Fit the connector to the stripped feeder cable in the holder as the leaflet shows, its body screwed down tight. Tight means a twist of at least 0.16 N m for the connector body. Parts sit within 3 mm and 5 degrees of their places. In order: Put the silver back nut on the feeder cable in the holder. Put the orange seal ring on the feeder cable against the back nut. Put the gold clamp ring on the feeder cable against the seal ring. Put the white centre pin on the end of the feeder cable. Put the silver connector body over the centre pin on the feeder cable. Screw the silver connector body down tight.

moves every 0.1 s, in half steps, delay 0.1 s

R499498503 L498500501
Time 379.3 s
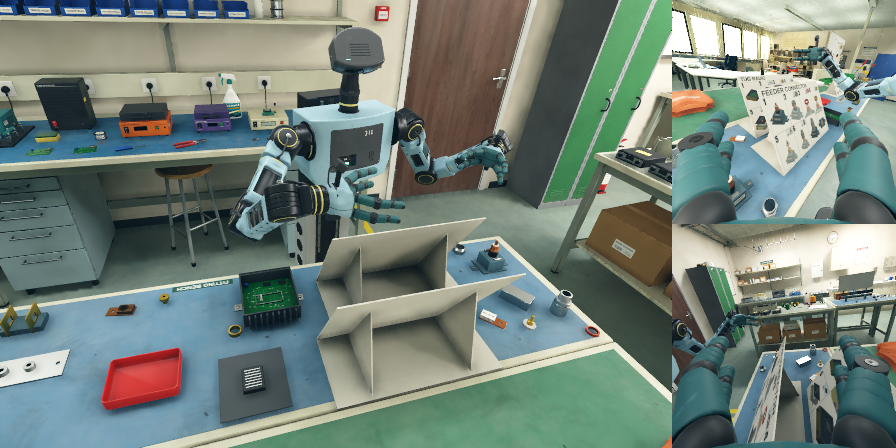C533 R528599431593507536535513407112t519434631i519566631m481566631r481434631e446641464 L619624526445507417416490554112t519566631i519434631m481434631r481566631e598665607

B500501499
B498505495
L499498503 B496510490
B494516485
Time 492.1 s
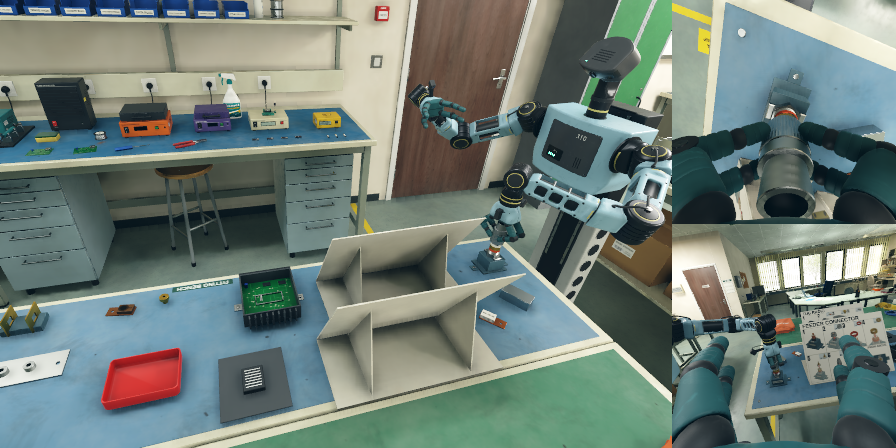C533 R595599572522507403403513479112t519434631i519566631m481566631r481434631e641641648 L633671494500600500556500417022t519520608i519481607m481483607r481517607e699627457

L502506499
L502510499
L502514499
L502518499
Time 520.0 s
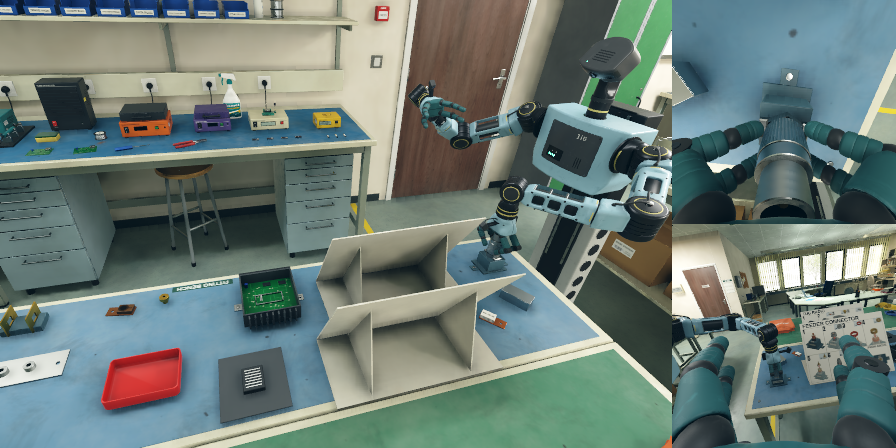C533 R595599572522507403403513479112t519434631i519566631m481566631r481434631e640641648 L633681494500600500443500582034t519525609i519475610m481475610r481525609e700624456

L503500501500350500500
L503500501500348500500
L503500501500348500500
L502498499500350500500
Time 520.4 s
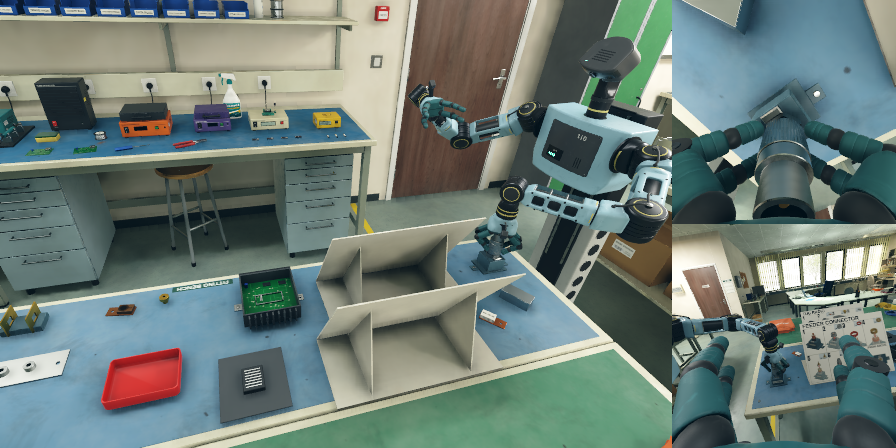C533 R595599572522507403403513479112t519434631i519566631m481566631r481434631e641641648 L633681494500600500401500514034t519525609i519475610m481475610r481525609e700625456

L502498499500350500500
L502498499500350500500
L503500501500350500500
L503500501500352500500
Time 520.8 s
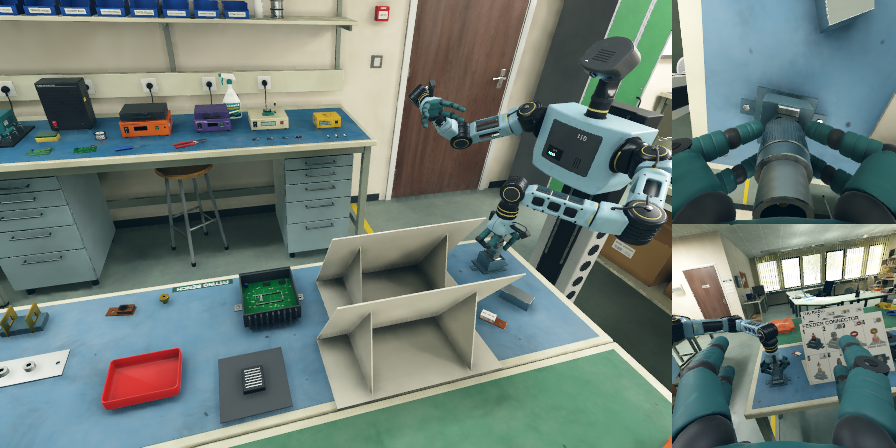C533 R595599572522507403403513479112t519434631i519566631m481566631r481434631e641641648 L633681494500600500417500445034t519525609i519475610m481475610r481525609e700627457

L502500499500362500500
L502498499500382500500e498506504
L502500499502418499500
hold
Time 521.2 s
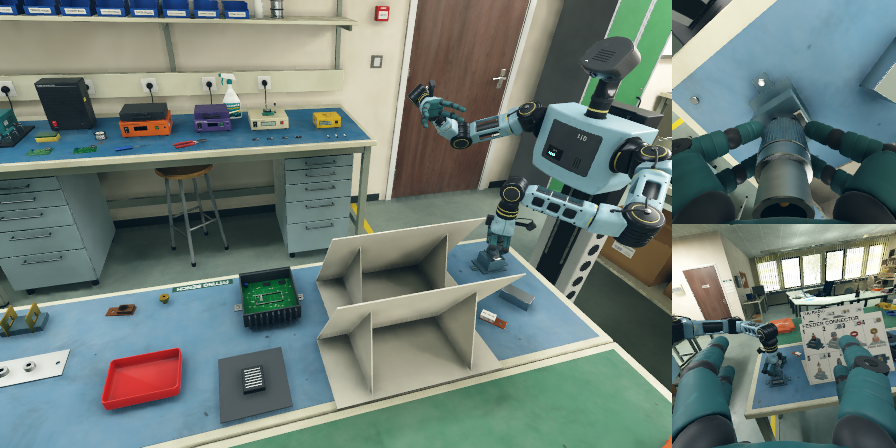C533 R595599572522507403403513479112t519434631i519566631m481566631r481434631e641641648 L633681494500600500478500402034t519525609i519475610m481475610r481525609e700629457

hold
L503498501500494500500
hold
hold
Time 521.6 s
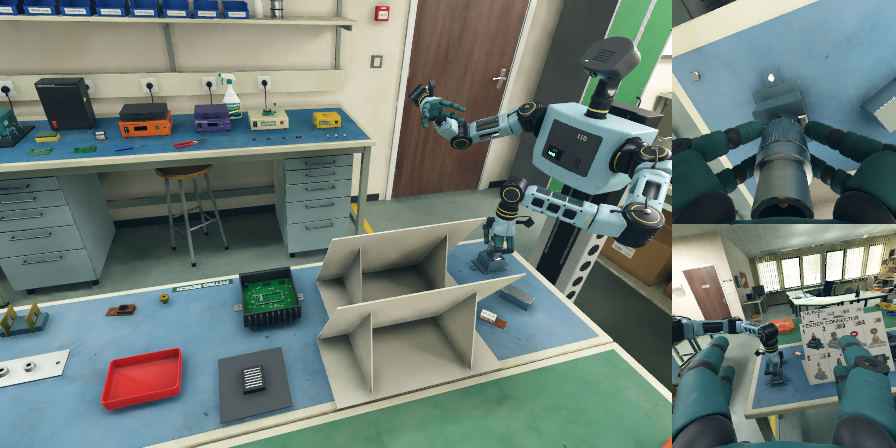C533 R595599572522507403403513479112t519434631i519566631m481566631r481434631e641641648 L633681494500600501497501400034t519525609i519475610m481475610r481525609e700629457

hold
Lt500495500i500505500m500505500r500495500
L503500501500502500500
Lt500495500
L504500500500502500500t500498499i500503499m500503499r500497499
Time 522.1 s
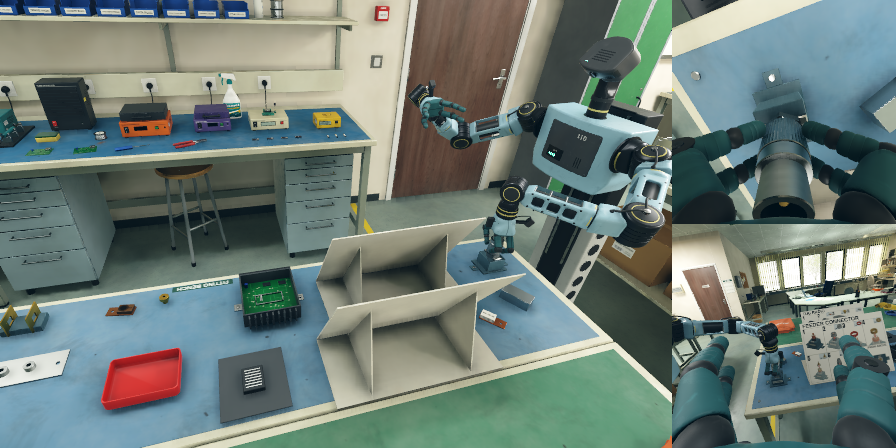C533 R595599572522507403403513479112t519434631i519566631m481566631r481434631e641641648 L633681494500600500497500400028t519522609i519478610m481478610r481522609e700629457

L502498499500502500500t500495497i500507496m500507496r500493496
L502498499500508500500t500494496i500509494m500509494r500491494
L502498499500534500500t500496497i500507495m500507495r500493495
L503498501500568500500t500496498i500507497m500507497r500493497
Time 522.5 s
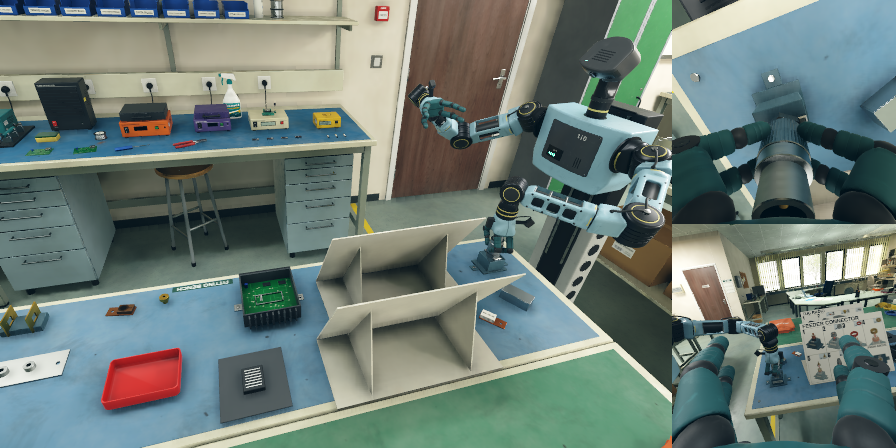C533 R595599572522507403403513479112t519434631i519566631m481566631r481434631e641641648 L633681494500600500496500400021t519518608i519481608m481481608r481519608e700629457

L503496501500602500500t500497499i500506498m500506498r500494498
L503496501500626500500
L503498501500640500500i500506497m500506497r500494497
L502498499501648502500
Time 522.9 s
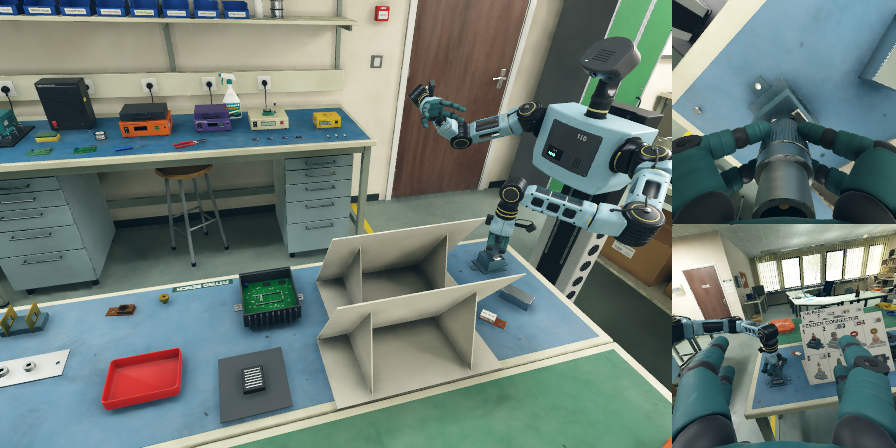C533 R595599572522507403403513479112t519434631i519566631m481566631r481434631e641641648 L633681494501600500443501418020t519518608i519482609m481482609r481518609e700627457

L502498499501650502500
L503498501501650502500t500497499i500504498m500504498r500495498
L503498501500650500500t500498499r500496498
L503498501498650501500i500503498m500503498
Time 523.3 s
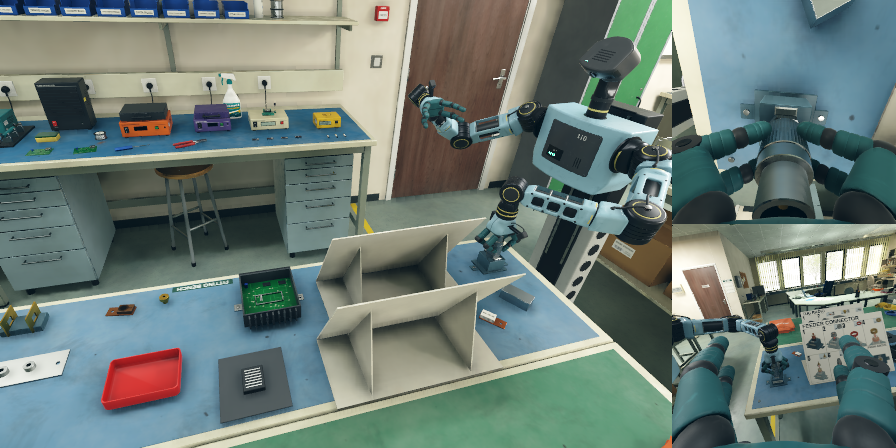C533 R595599572522507403403513479112t519434631i519566631m481566631r481434631e641641648 L633681494501600500401501485020t519518608i519482609m481482609r481519609e700626456

L503498501498650501500r500497498
L503498501500650500500i500503498m500503498
L503498501500650500500t500499499
L503498501501652502500
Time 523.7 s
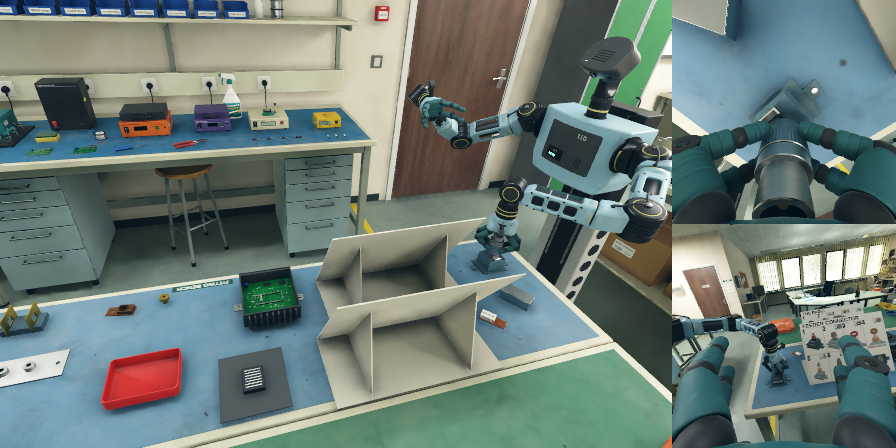C533 R595599572522507403403513479112t519434631i519566631m481566631r481434631e641641648 L633681494500600499416501554021t519518608i519481609m481482609r481519609e700624456

L503498501501652502500t500498499
L503498501500652500500i500504498m500504498r500496498
L503498501500650500500t500497499i500505497m500505497r500495497
L503498501500650500500
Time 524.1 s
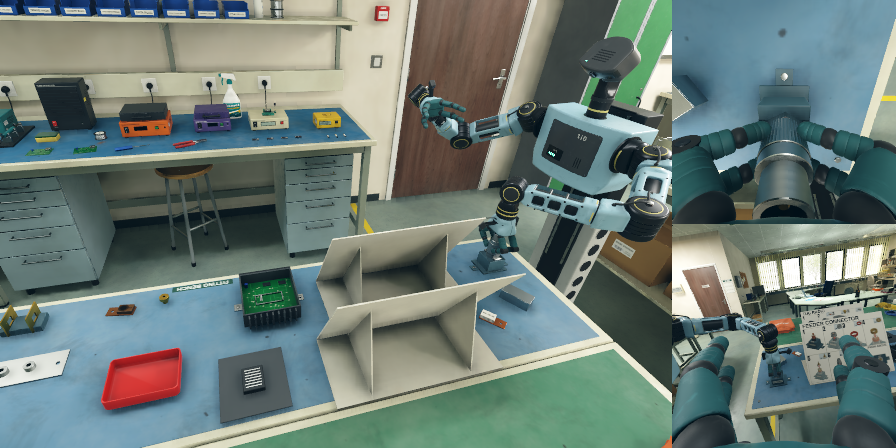C533 R595599572522507403403513479112t519434631i519566631m481566631r481434631e641641648 L633681494500600500493500600021t519519608i519481609m481481609r481519609e700623456

L503498501500650500500
L503498501500650500500t500498499i500504498m500504498r500496498
L503498501500650500500e497486499
L503498501500650500500r500497498
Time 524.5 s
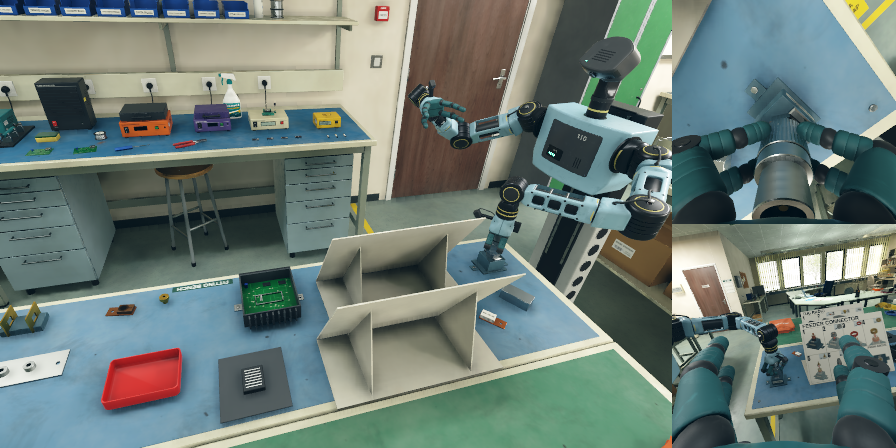C533 R595599572522507403403513479112t519434631i519566631m481566631r481434631e641641648 L633681494500600500560500580021t519518608i519481609m481482609r481518609e700622456

L503498501500650500500t500499499i500503498m500503498
L503498501500648500500
L503498501500638500500
L503498501500620500500t500498499i500504498m500504498r500496498
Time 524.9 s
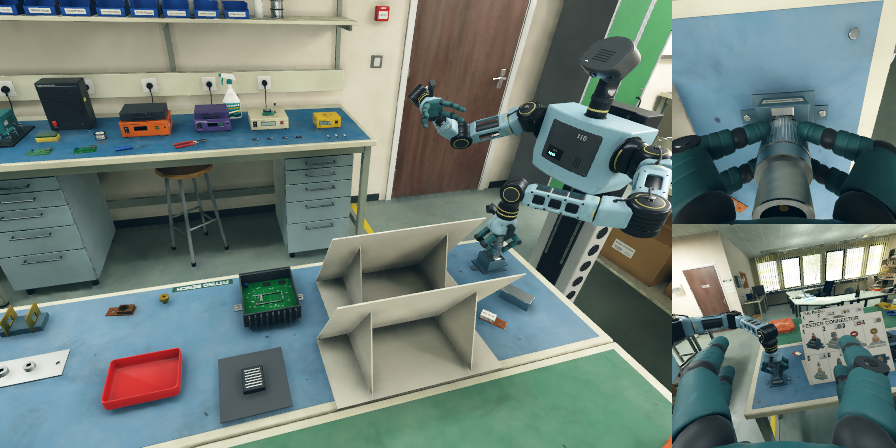C533 R595599572522507403403513479112t519434631i519566631m481566631r481434631e641641648 L633681494500600500599500510021t519519608i519481609m481481609r481519609e699620455

L503498501500582500500m500505497
Lt500497499i500505497r500495497
L503498501500518500500
hold
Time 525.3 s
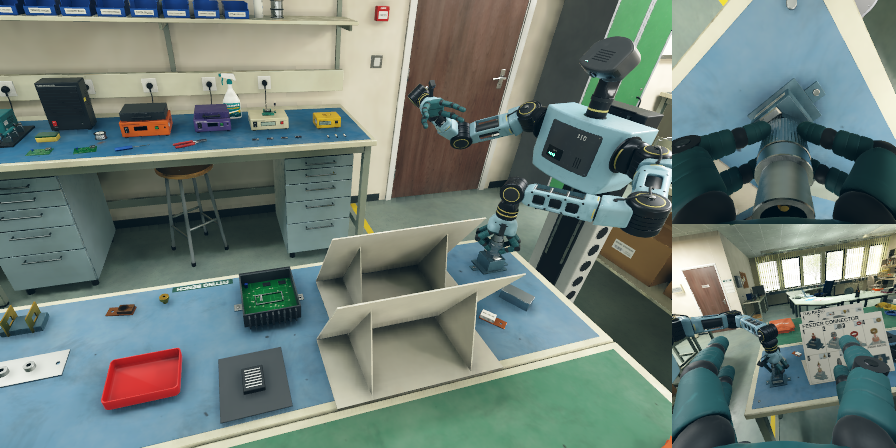C533 R595599572522507403403513479112t519434631i519566631m481566631r481434631e641641648 L633681494500600500591500459021t519518608i519481609m481482609r481519609e699619455

hold
Lt500498499i500504498m500504498r500496498
Lt500499500i500503499m500503499r500497499
Li500501500m500501500r500499500
Lt500501500i500499500m500499500r500501500
L503498501500498500500t500503500i500497500m500497500r500503500
L503500501500492500500t500505500i500495500m500495500r500505500
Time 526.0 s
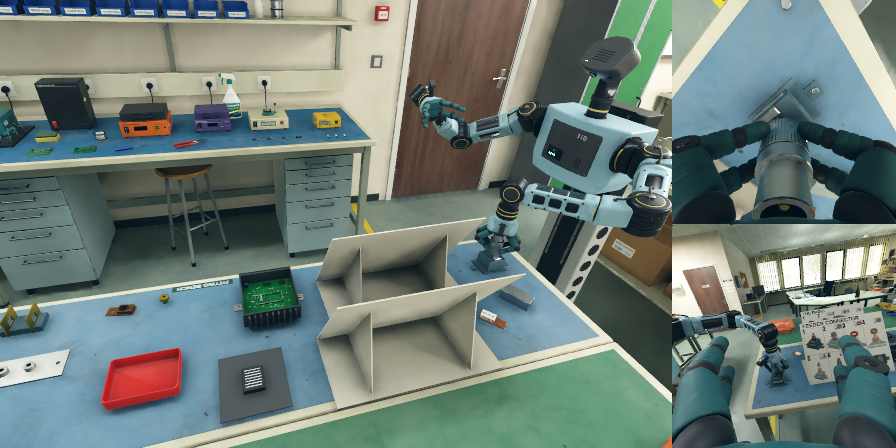C533 R595599572522507403403513479112t519434631i519566631m481566631r481434631e641641648 L633681494500600500590500457023t519519609i519480609m481480609r481520609e699619455

L503500501500466500500t500506500i500494500m500494500r500506500
L502500499500432500500i500496500
L502498499500396500500r500502500
L502498499500372500500m500499500
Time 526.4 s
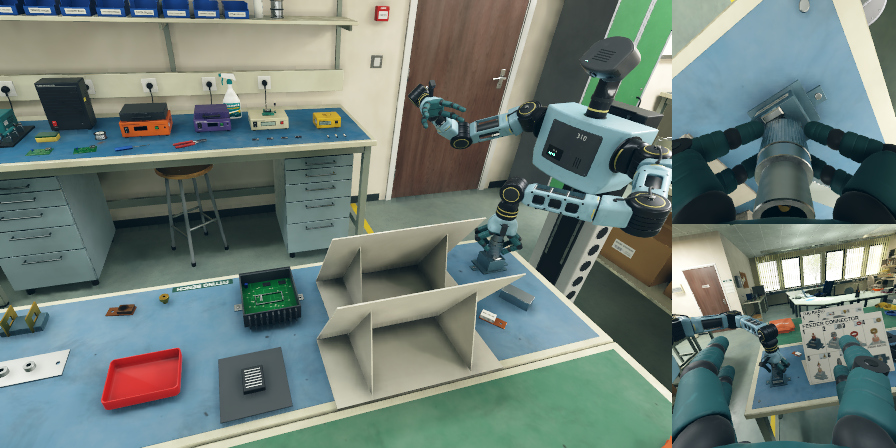C533 R595599572522507403403513479112t519434631i519566631m481566631r481434631e641641648 L633681494500600500597500477034t519525609i519475609m481475609r481525609e699620455

L503498501500358500500
L503498501500354500500
L503500501500350500500
L502500499500350500500
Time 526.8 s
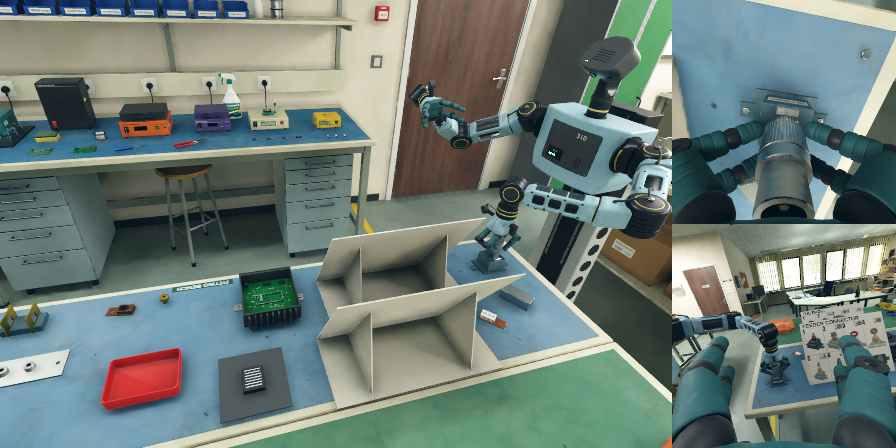C533 R595599572522507403403513479112t519434631i519566631m481566631r481434631e641641648 L633681494500600500586500551034t519525609i519475609m481475609r481525609e699621456

L502500499498350501500
L503498498498350501500e498502501
L504498500498350501500
L503498501500348500500
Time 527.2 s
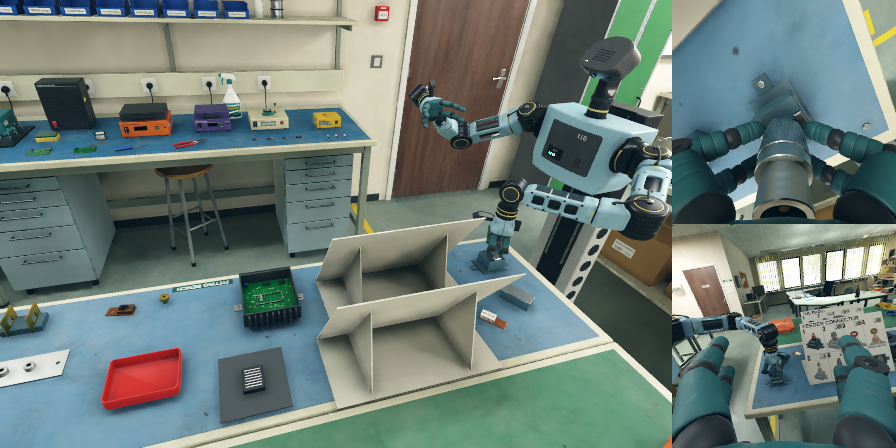C533 R595599572522507403403513479112t519434631i519566631m481566631r481434631e641641648 L633681494500600499511501599034t519525609i519475609m481475609r481525609e700622456

L503498501500348500500
L503500501500348500500
L502500499500350500500
L502500499500350500500
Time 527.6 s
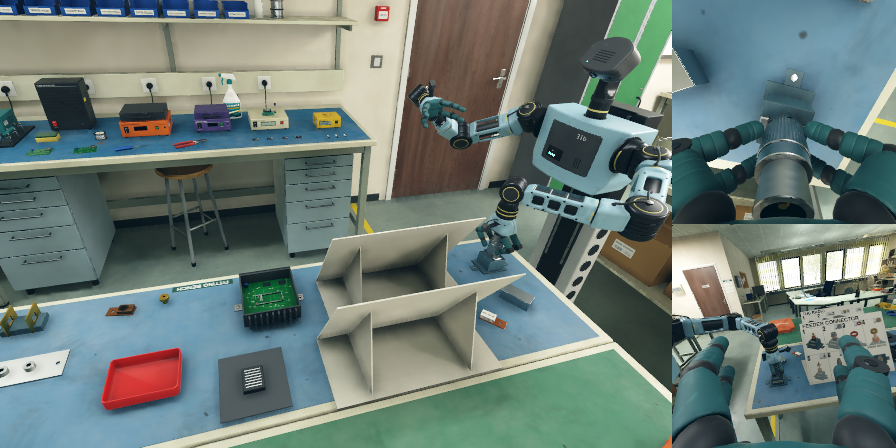C533 R595599572522507403403513479112t519434631i519566631m481566631r481434631e640641648 L633681494500600500442500581034t519525609i519475609m481475609r481525609e700623456

L502498499500350500500
L503498501500348500500
L503500501500348500500
L503500501500350500500
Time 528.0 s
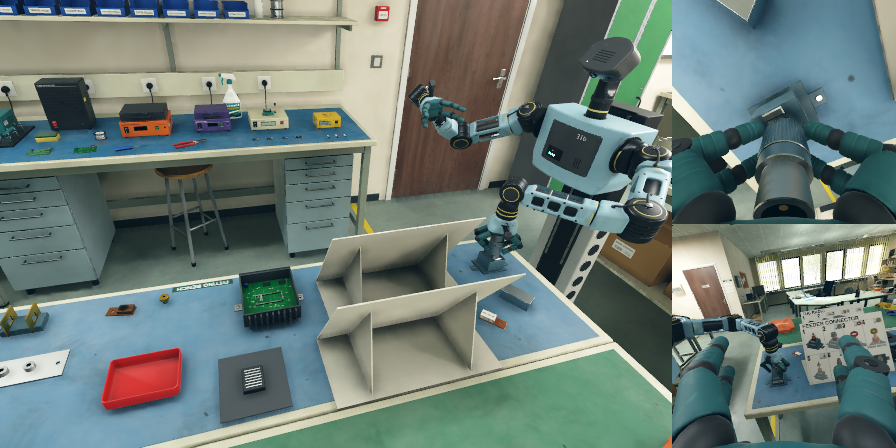C533 R595599572522507403403513479112t519434631i519566631m481566631r481434631e640641648 L633681494500600500400500502034t519525609i519475609m481475609r481525609e700625456

L502500499500350500500
L502500499499350498500
L502498499499348498500
L503498501500348500500
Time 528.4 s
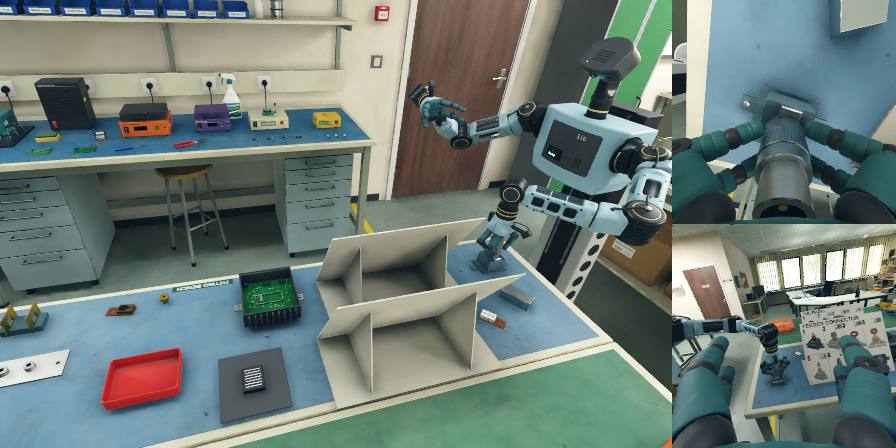C533 R595599572522507403403513479112t519434631i519566631m481566631r481434631e640641648 L633681494500600500424500436034t519525609i519475609m481475609r481525609e700627457

L503498501500348500500
L503500501500350500500e499506503
L503500501500350500500
L502500499500352500500
